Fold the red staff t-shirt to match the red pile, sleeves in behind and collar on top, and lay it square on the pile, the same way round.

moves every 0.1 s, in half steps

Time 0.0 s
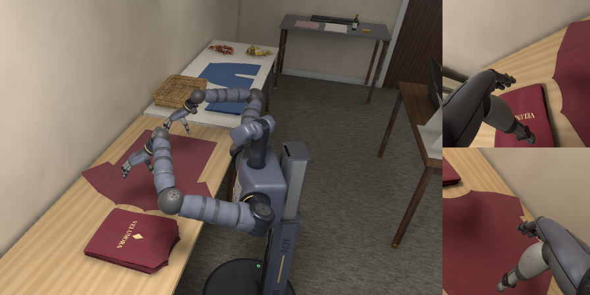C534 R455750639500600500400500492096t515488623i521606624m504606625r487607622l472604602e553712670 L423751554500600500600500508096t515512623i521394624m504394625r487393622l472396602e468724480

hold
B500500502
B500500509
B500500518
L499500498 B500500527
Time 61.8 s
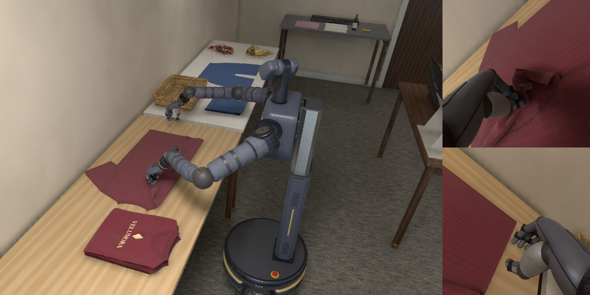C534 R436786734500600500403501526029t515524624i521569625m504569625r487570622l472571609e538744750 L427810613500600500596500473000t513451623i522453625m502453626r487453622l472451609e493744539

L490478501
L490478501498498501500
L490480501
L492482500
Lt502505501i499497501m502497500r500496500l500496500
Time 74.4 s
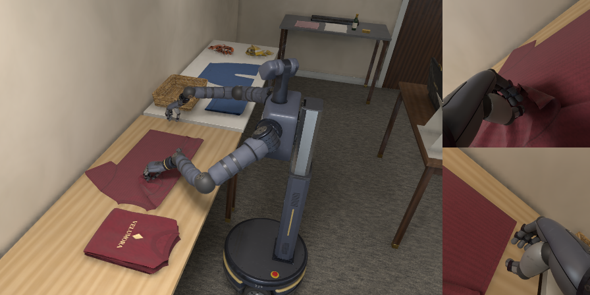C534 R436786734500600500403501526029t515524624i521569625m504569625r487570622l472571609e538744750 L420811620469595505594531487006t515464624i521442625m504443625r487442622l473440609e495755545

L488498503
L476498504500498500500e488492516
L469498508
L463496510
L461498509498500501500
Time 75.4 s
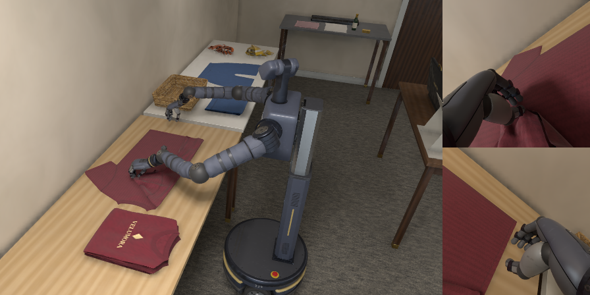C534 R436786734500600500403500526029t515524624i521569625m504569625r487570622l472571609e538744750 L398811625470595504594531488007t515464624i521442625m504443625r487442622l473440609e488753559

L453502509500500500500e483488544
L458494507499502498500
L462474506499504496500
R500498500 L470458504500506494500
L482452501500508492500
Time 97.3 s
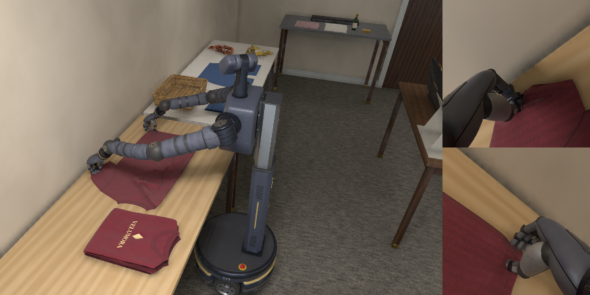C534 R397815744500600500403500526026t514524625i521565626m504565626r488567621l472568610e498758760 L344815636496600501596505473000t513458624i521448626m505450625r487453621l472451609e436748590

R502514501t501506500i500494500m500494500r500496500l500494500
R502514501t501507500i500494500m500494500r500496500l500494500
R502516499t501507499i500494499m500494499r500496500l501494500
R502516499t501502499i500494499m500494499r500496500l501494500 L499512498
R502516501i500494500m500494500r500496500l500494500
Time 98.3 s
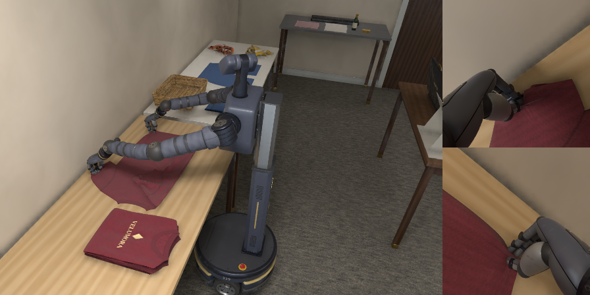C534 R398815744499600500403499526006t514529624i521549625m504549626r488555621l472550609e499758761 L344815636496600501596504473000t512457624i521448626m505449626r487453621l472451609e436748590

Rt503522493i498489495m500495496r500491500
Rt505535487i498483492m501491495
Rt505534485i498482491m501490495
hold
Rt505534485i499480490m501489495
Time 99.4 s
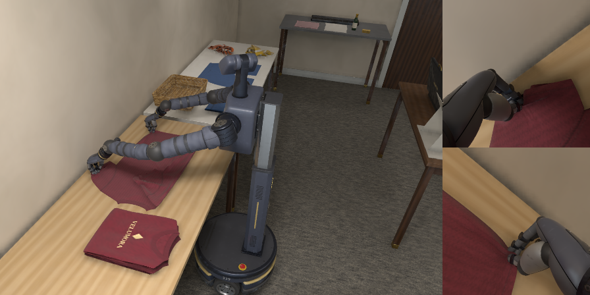C534 R398815744499600500403499526000t515534624i521549625m507548626r488547621l472549609e499758761 L344814635497600501596503473000t512456623i521448626m505449626r487453621l472451609e436748589

R504486501501502504500 L501458498m500511494
R508476498502500506500 L510448497501500502500
R512472497502500508500 L515446494502500506500
R514474496502500508500 L519452493502500506500t507475486i498516492
R512476497502500506500 L521456492501500504500t507476486
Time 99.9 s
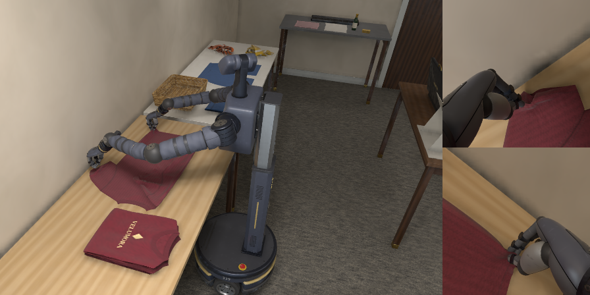C534 R400809743494600502404493526000t515534624i521549625m507549626r488547621l472549609e503757764 L346802634495600501596505473000t512449621i521455624m501449626r487453621l472451609e435743578

R514478498502500506500 L525456493501500504500
R518478497502500506500 L529456492504500505500t503508504i500495502m503500500r500496500l500496500e505484451
R520478497502500506500 L533458491504500505500t503507503i500495501e508484452
R519480495502500506500 L536462488501500504500t504505502i500497501m502501499e512488453
R521482494502500508500 L538466488501500504500t504493497i499505498m501506497e513488455
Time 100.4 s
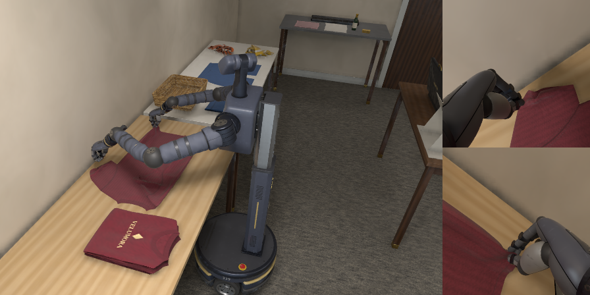C534 R405803742488599503404488527000t515534624i521549625m507549626r488547621l472549609e508756768 L355790632490599503596511474000t512451622i521452625m504447627r487449621l472447609e438739565

R523484494502500508500 L541470489502500506500t504492496i500505498e515488455
R524486496502500506500 L544472488502500506500t503500499i501501499m500504498
R525488493502500506500 L546474487501500504500t502505501i501497501m500502499
R527488493502500506500 L546478486501500504500t501504501i501497501
R527490493502500506500 L548482485501500504500
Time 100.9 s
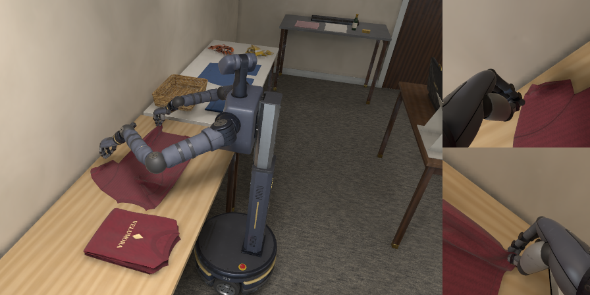C534 R411799741481598505405481526000t515534624i521549625m507549626r488547621l472549609e515755771 L366782629484599504595516474000t512452621i522452625m503448626r487449622l472447609e443737552

R528492495502500506500 L550484486503500503500i501498501
R521496494501500504500 L539490490t501504500
L517496495501500502500t500504500
R500500500 Li501497501
Lm500501500
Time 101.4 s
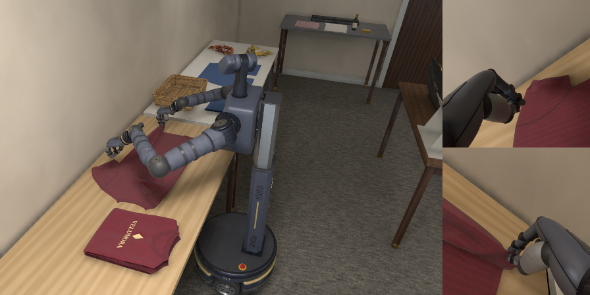C534 R415798740478597506406478526000t515534624i521549625m507549626r488547621l472549609e519755772 L374780626481598505595520474000t512453620i523453625m503448626r487449622l472447609e446737546

Lt500503501
R502500499
Li501497501
R504498499
hold
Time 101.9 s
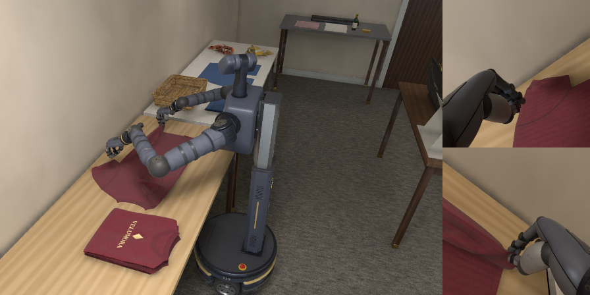C534 R416797740478597506406478526000t515534624i521549625m507549626r488547621l472549609e519754772 L374780626482598505595519474000t513454621i524450626m503449626r487449622l472447609e446737547

hold
hold
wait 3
Li500501500e501508502
Le503520503
L498500501e505528505
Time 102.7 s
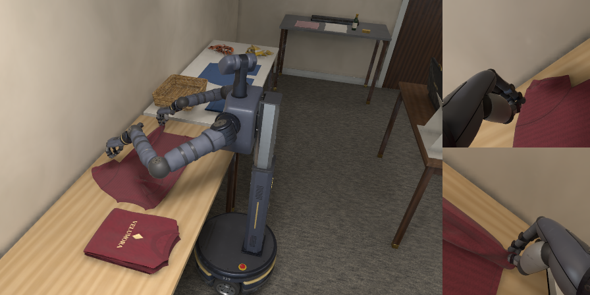C534 R416798740479597506406478526000t515534624i521549625m507549626r488547621l472549609e519755772 L374780626482598505595519474000t513454621i524449626m503449626r487449622l472447609e447739547

L489504507499502498500t498507501i500496501m499495500r500495501l499496501e500526515
L479508516499504496500t498518502i501487502m500486501r500489501l499487501e490518525
L471510522499506496500t498525502i500479501m499483501r500484500l500482500
L467514523498506499500t500520501i500481501m501485500r500482500l501485499
L464518526498506499500t501511501i499491498m501489499r500488499l502492499
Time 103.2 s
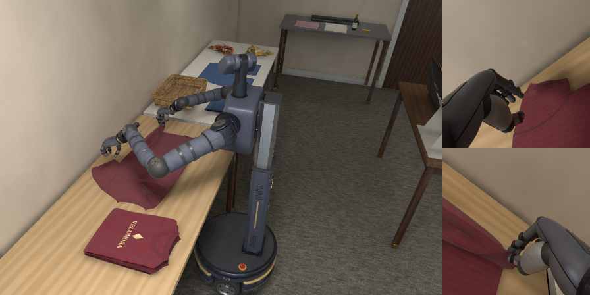C534 R416798740479597506406478526000t515534624i521549625m507549626r488547621l472549609e519754772 L369782630484599505594516471023t511473623i524436628m502435627r487436622l472433610e444743554

L462520527499508496500t502504501i498493499l500494499
L460524527499508496500i498497499
L462528527499508496500t502500500
L462532527496508495500l500499500
L461532525496508495500t501499500
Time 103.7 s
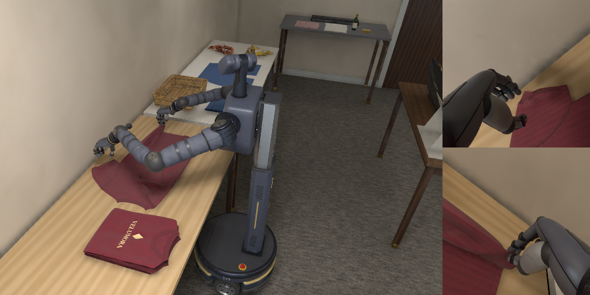C534 R416797740478597506406478526000t515534624i521549625m507549626r488547621l472549609e519754772 L357790638490599504592511463039t513480624i522427626m503426626r487427621l472425609e439745567

L465534524499508496500m500501499
L466536522499508496500i499500499
L466538520496508495500t501499501m501501500
L468538519496510495500
L472540518496510495500
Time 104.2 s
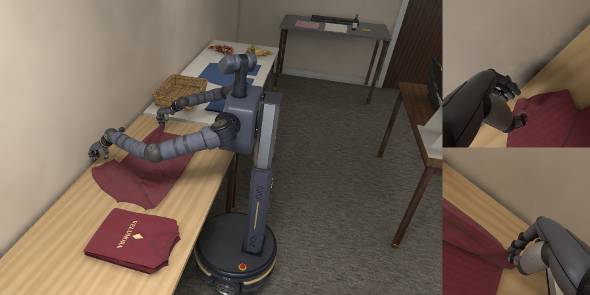C534 R416797740478597506406478526000t515534624i521549625m507549626r488547621l472549609e519754772 L348800644496600502589505455037t514479624i521427625m504427625r487427621l472424609e435745584

L475542513496510495500t501500500
L482542509496508495500
L488540503497504497500
L496536499498502499500
L501530498e509490558
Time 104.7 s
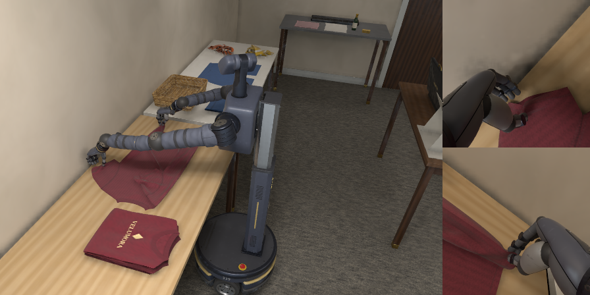C534 R416797740479597506406478526000t515534624i521549625m507549626r488547621l472549609e519754772 L344811647501600500586499449037t515479624i521427625m504427626r487427621l472424609e436743607

L501518498e508492531
Le505496511
hold
hold
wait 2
L500502500
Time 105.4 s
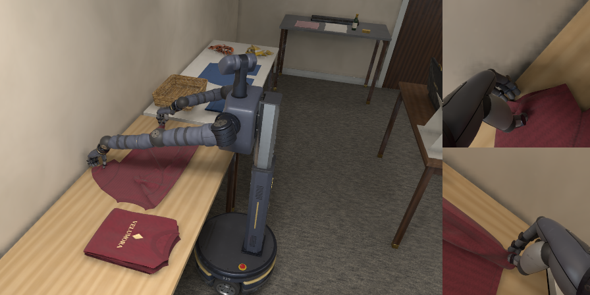C534 R416797740478597506406478526000t515534624i521549625m507549626r488547621l472549609e519755772 L344814646500600500586500449037t515479624i521427625m504427626r487427621l472424609e437743612

L502506499
hold
hold
L500500500
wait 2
L502502499
L504506499
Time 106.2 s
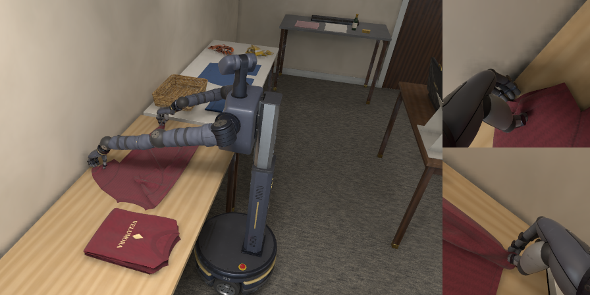C534 R416797740478597506406478526000t515534624i521549625m507549626r488547621l472549609e519755772 L344815646500600500586499449037t515479624i521427625m504427626r487427621l472424609e437743611

L506508498
L508510498
L508512498
Re501508502 Lt500502500e497534449
L504514499
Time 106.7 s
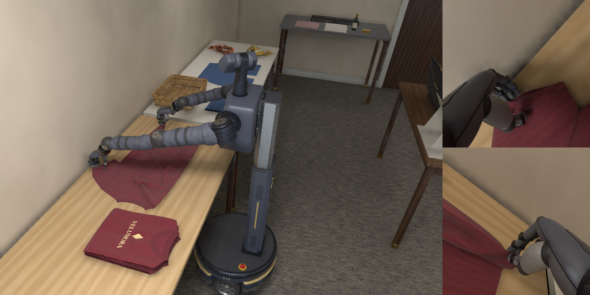C534 R416798740478597506406478526000t515534624i521549625m507549626r488547621l472549609e519754772 L345815646500600500586500449036t514478624i521427625m504427626r487427621l472424609e437745607

R499500498 Lt501503501
hold
L503514497t501504501
hold
Lt502505501
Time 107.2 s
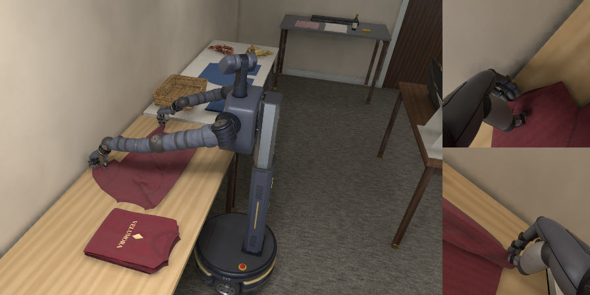C534 R416797740478597506406478526000t515534624i521549625m507549626r488547621l472549609e519755772 L346815646500600500586500449035t514477624i521427625m504427626r487427621l472424609e437747605

hold
R498500501 Lt502506501
Lt502507501
hold
Lt502507501
Lt501500501i500504500m500505500r500504500l500505500
Lt501497500i500505500l500506500
L505516495m500506499r500504500
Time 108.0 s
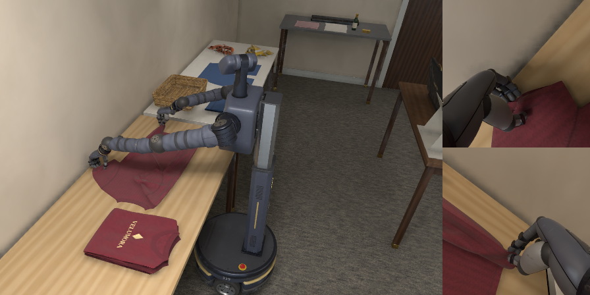C534 R416797740478597506406478526000t515534624i521549625m507549626r488547621l472549609e519755772 L346815646500600500586500449030t514476624i521431625m504432626r487430621l472429609e437747605

L507516494t500496500i500505500m500506500r500504500l500505500
Li500505500m500505500r500504500l500505500
L505514495t500498501i500505500m500505500r500504500l500505500
L505516495t501497501i500505500m500505500r500504500l500505500
Lt501497500i500505500m500505500r500504500l500505500
